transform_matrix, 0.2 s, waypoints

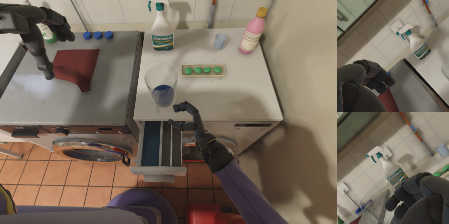R 453 -264 125, 34 93 -15, 94 -34 3, 33, tips 17 16 106, 26 65 107, 7 65 107. L 454 -37 398, 0 0 -100, -100 0 0, 83, tips 17 11 104, 26 -92 107, 7 -92 107. Camera 198 -274 634, 46 5 -88, 2 -100 -5
right matrix: 0.021 0.940 0.340 0.453 0.150 -0.339 0.929 -0.264 0.988 0.032 -0.148 0.125; gripper: 0.033; thumb: 0.017 0.016 0.106; index: 0.026 0.065 0.107; middle: 0.007 0.065 0.107
left matrix: 0.002 -1.000 -0.003 0.454 -1.000 -0.002 0.002 -0.037 -0.002 0.003 -1.000 0.398; gripper: 0.083; thumb: 0.017 0.011 0.104; index: 0.026 -0.092 0.107; middle: 0.007 -0.092 0.107

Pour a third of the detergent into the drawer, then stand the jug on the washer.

right matrix: 0.019 0.941 0.339 0.434 0.148 -0.338 0.930 -0.276 0.989 0.032 -0.145 0.139; gripper: 0.034; thumb: 0.016 0.016 0.106
left matrix: 0.002 -1.000 -0.002 0.455 -1.000 -0.002 0.001 -0.037 -0.001 0.002 -1.000 0.398
